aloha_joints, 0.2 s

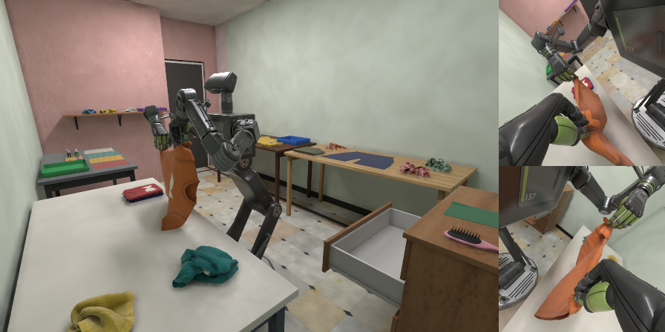R joints 56 50 -25 124 107 -98 -20, 331 -172 1112, 1 -1 -100, 1 100 -1, 0, tips 16 40 125, 21 52 126, 5 49 126, -13 47 121, -28 49 110. L joints 74 37 -33 120 108 -100 -6, 332 106 1182, 1 0 -100, 0 100 0, 0, tips 14 -38 125, 21 -52 126, 5 -53 127, -13 -47 121, -28 -49 110. Torso joints 456. Base. Camera 765 1154 1370, -59 -76 -27, -79 61 -2
[1.299, 0.650, -0.578, 2.086, 1.888, -1.748, -0.105, 0.00, 0.014, -0.038, 0.125, 0.021, -0.052, 0.126, 0.005, -0.053, 0.127, -0.013, -0.047, 0.121, -0.028, -0.049, 0.110, 0.976, 0.878, -0.435, 2.172, 1.876, -1.713, -0.354, 0.00, 0.016, 0.040, 0.125, 0.021, 0.052, 0.126, 0.005, 0.049, 0.126, -0.013, 0.047, 0.121, -0.028, 0.049, 0.110, 0.456, 0.000, 0.000, 0.000]

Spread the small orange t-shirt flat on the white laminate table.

[1.386, 0.675, -0.612, 2.076, 1.954, -1.727, -0.078, 0.00, 0.020, -0.081, 0.102, 0.019, -0.029, 0.114, 0.005, -0.038, 0.119, -0.013, -0.047, 0.122, -0.028, -0.050, 0.109, 1.036, 0.876, -0.421, 2.182, 1.932, -1.738, -0.295, 0.00, 0.021, 0.080, 0.103, 0.019, 0.029, 0.115, 0.005, 0.037, 0.119, -0.012, 0.047, 0.122, -0.028, 0.049, 0.110, 0.456, 0.000, 0.000, 0.000]
